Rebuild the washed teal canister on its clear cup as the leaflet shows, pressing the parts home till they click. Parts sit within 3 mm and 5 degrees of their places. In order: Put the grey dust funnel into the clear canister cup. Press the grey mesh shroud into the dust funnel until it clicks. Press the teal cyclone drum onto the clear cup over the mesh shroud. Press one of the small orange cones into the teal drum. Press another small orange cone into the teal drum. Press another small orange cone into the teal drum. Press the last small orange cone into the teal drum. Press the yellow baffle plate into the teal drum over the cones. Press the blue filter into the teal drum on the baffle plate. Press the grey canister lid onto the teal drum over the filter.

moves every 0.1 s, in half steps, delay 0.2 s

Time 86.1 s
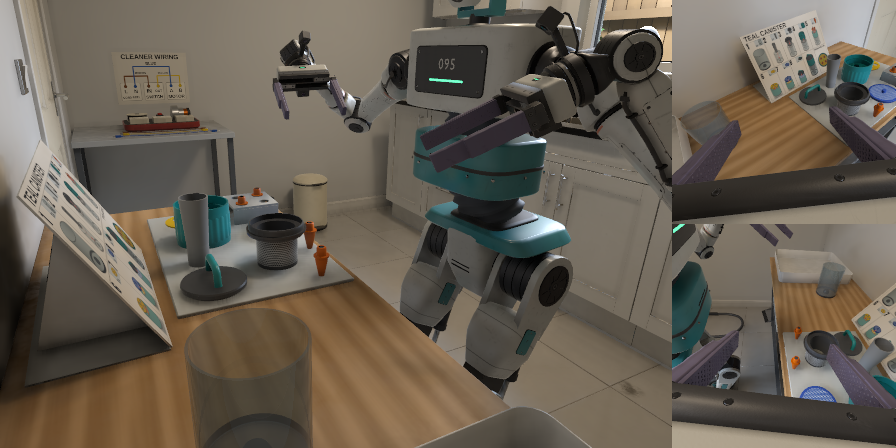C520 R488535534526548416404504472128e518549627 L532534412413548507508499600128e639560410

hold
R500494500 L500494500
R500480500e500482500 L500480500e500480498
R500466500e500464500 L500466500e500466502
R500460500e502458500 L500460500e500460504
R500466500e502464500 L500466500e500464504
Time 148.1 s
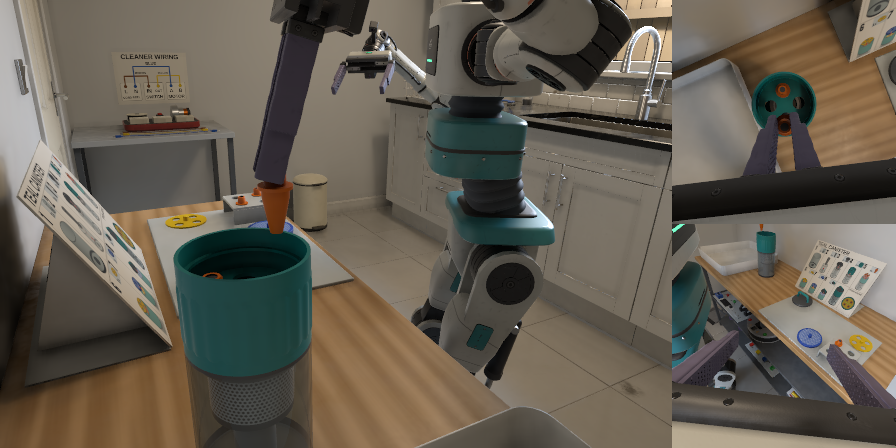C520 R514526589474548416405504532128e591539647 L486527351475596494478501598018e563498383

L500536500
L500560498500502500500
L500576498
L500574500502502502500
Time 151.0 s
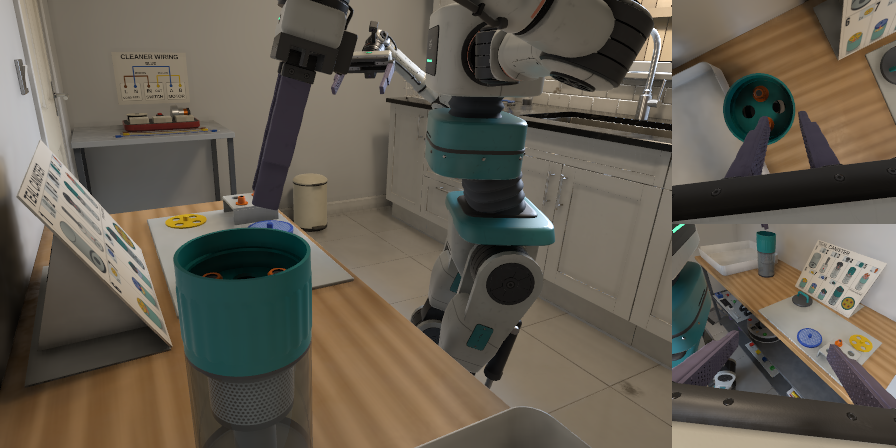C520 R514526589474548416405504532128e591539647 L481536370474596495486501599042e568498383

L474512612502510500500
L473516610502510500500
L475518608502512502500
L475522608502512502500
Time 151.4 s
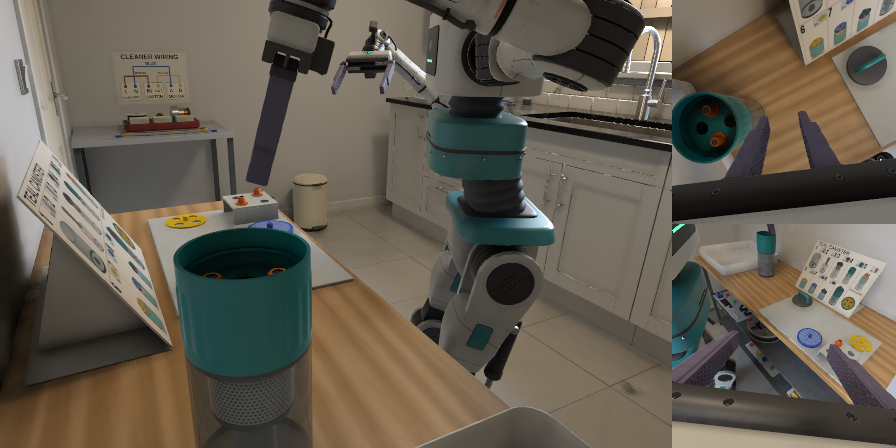C520 R514526589474548416405504532128e591539647 L475538394473596498493501600042e563499383

L475526608502510502500
L475528608502510502500
Re502500500 L475530608502512502500e443504514
L475530606500512500500
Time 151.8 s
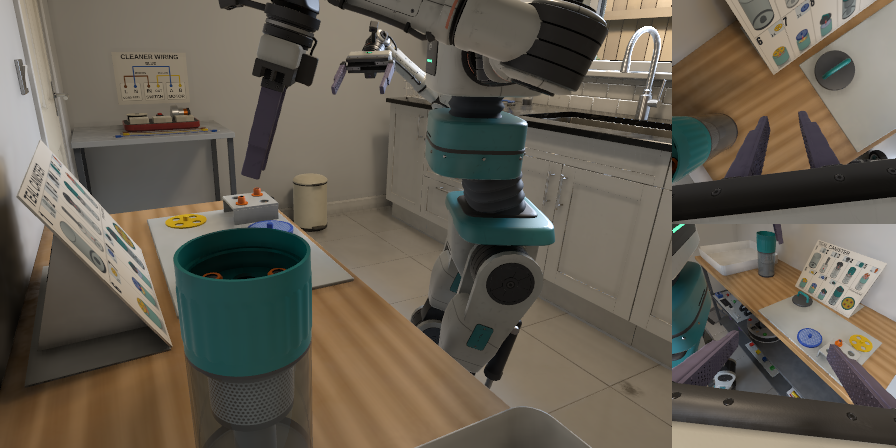C520 R514526589474548416405504532128e591539647 L471542415471596500500500600042e553501385

L475526606500510502500
L477530606502510502500
L477530606502510502500
L475528606502510502500
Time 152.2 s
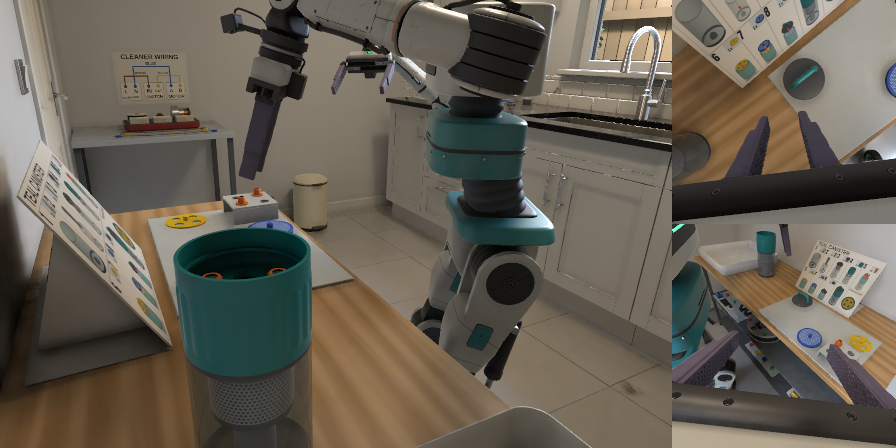C520 R514526589474548416405504532128e591539647 L464549441471596503509500600042e538503390

L475528608500512502500e425510547
L475528608500512502500
L475526606502510502500
L477528606502510502500
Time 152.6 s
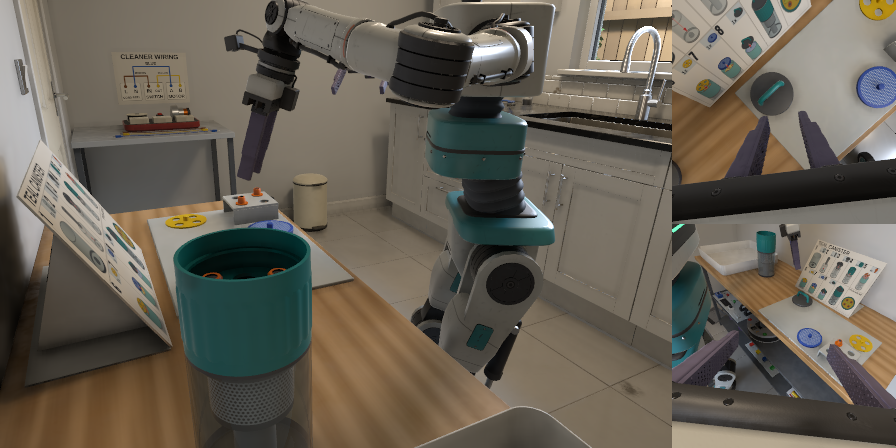C520 R514526589474549416405504532128e591539648 L460555461470595505517500599042e522505400

L475530606500510502500
L475528606500510502500
L475528606502512502500
L477528606502512502500
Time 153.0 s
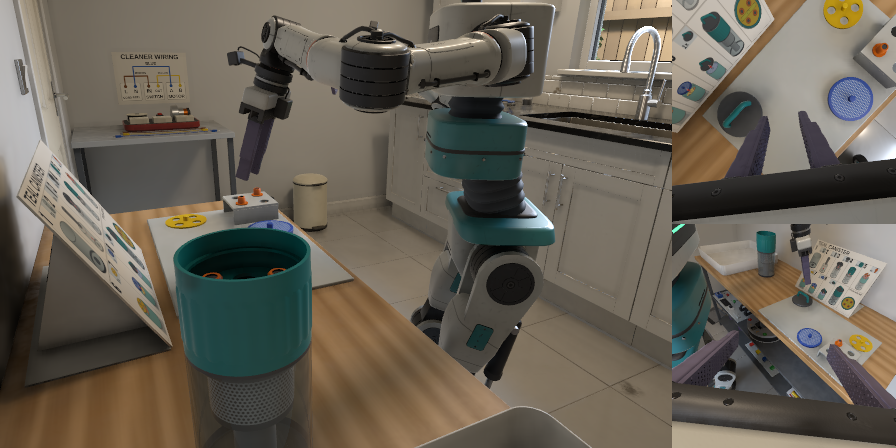C520 R514526589474549416405504532128e591539648 L454561484470595507524500597042e507509416

L477528606500510504500
L475528608500510504500
L475528608502510502500
L475528606502510502500
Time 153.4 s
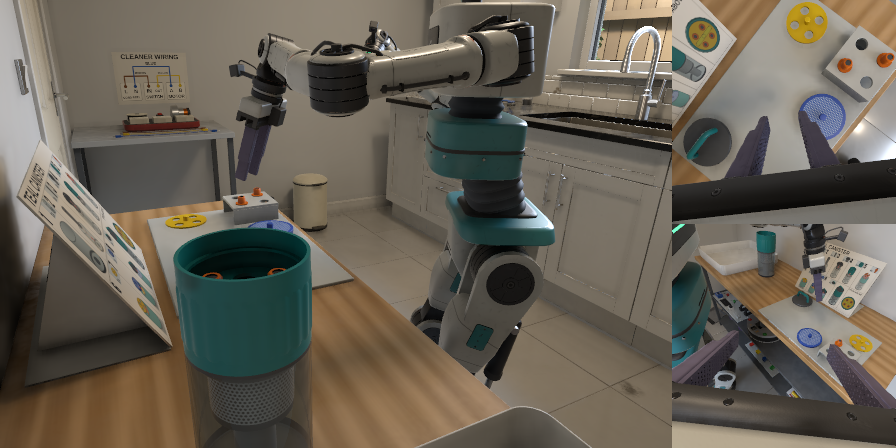C520 R514526589474549416405504532128e591539648 L449567508470595510531500595042e498513435

L475528604502512504500
L475530604502512504500
L478534596500510502500
L484540561500508502500
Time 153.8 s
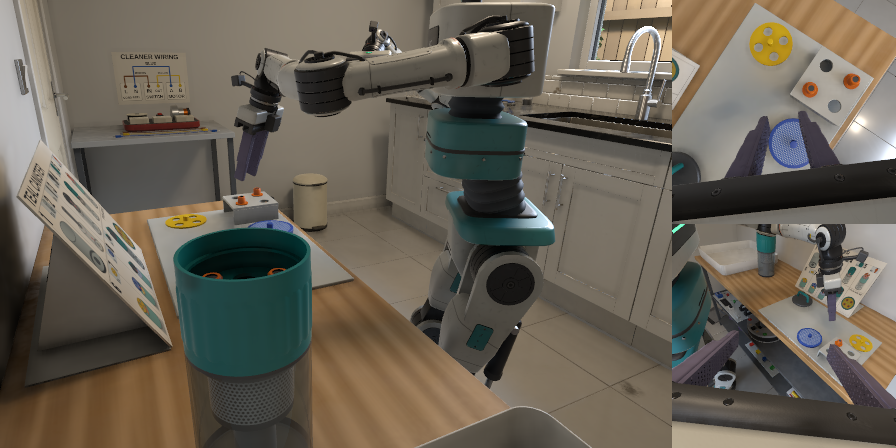C520 R514526589474549416405504532128e591539648 L443575534470594513540500592042e494515457

L492542523502506504500
L496528502
L500510498
L500500500500500500500
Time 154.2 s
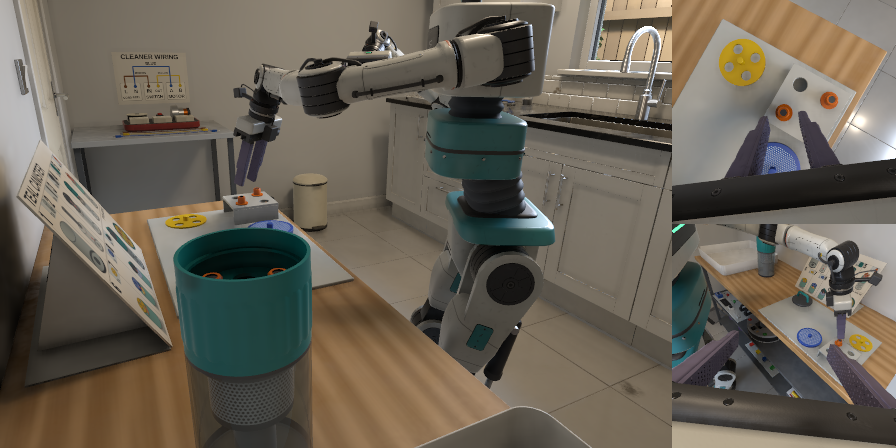C520 R514526589474548416405504532128e591539648 L441582542470594514544500590042e495518465

hold
hold
hold
hold
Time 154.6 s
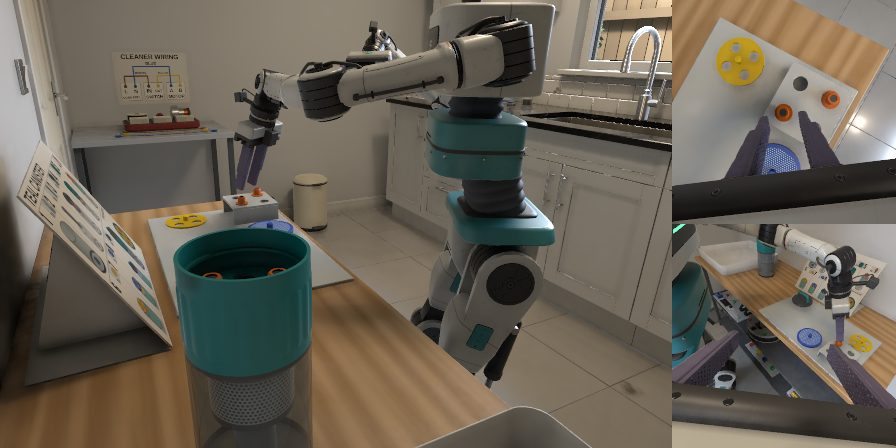C520 R514526589474548416405504532128e591539648 L441583542470594514544500590042e495518465

L494512500
L490524501
L488534503
L488538505
L490534507
